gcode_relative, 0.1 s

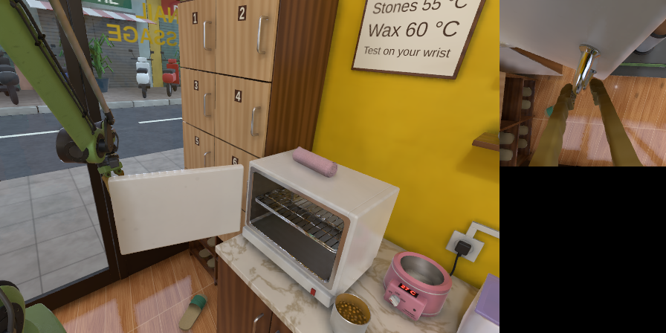R 368 397 991, 10 -39 -91, -97 -25 0, 22. Camera 199 -383 1486, 61 68 -40, 76 -65 7

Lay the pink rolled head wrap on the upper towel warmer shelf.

G91 G1 X0.0 Y0.0 Z0.0 A0.0 B0.0 C0.0 S32.8
